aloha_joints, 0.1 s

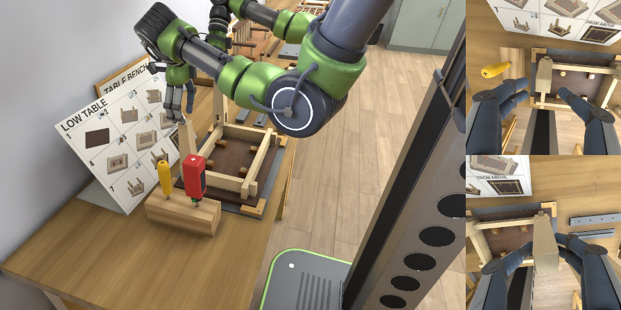R joints 12 9 94 39 -109 89, 506 -253 1008, -2 -4 -100, 0 -100 4, 26, tips 0 -20 145, 12 23 146, -12 23 147. L joints -19 11 93 34 -91 114, 505 14 1017, -1 6 -100, -1 -100 -6, 45, tips 0 32 145, 12 -31 147, -12 -31 147. Torso joints 816. Base. Camera 158 624 1413, 26 -75 -61, -95 -33 0
[-0.339, 0.194, 1.628, 0.599, -1.589, 1.989, 0.36, 0.000, 0.032, 0.145, 0.012, -0.031, 0.147, -0.012, -0.031, 0.147, 0.214, 0.156, 1.648, 0.677, -1.902, 1.555, 0.20, 0.000, -0.020, 0.145, 0.012, 0.023, 0.146, -0.012, 0.023, 0.147, 0.816, 0.000, 0.000, 0.000]

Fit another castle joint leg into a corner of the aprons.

[-0.339, 0.193, 1.629, 0.599, -1.590, 1.989, 0.36, 0.000, 0.031, 0.145, 0.012, -0.031, 0.146, -0.012, -0.031, 0.147, 0.214, 0.155, 1.630, 0.671, -1.889, 1.544, 0.09, 0.000, -0.002, 0.137, 0.012, 0.007, 0.141, -0.012, 0.006, 0.142, 0.816, 0.000, 0.000, 0.000]
